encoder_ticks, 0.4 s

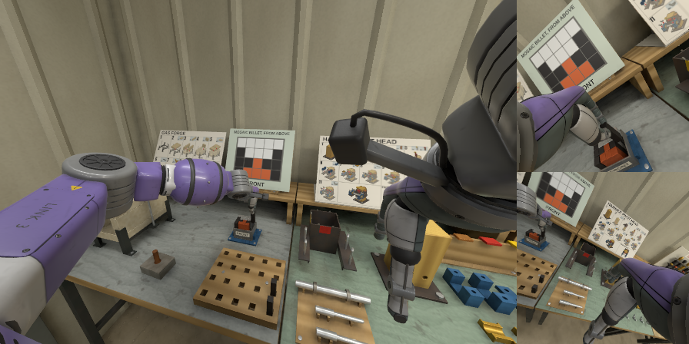R joints 151 29 -81 125 -93 98 -84, 408 -17 1103, 0 0 -100, 100 0 0, 96, tips 15 -12 123, 21 106 124, 4 106 125, -13 107 122. L joints -46 129 61 81 53 -46 70, 693 353 907, 19 9 -98, -93 -29 -21, 1, tips 15 -35 124, 16 -59 125, 7 -45 64, -10 -42 56. Torso joints 360. Base. Camera 188 46 1280, 82 46 -34, 49 -87 0
3762,2379,1123,3475,994,3162,1088,96,15,-12,123,21,106,124,4,106,125,-13,107,122,1523,3521,2747,2967,2646,1525,2846,1,15,-35,124,16,-59,125,7,-45,64,-10,-42,56,360,0,0,2048

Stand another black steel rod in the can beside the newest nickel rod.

3762,2379,1123,3475,993,3162,1088,96,15,-12,123,21,106,124,4,106,125,-13,107,122,1471,3520,2755,2951,2591,1549,2878,0,18,-62,112,21,-33,113,7,-45,64,-10,-43,55,360,0,0,2048
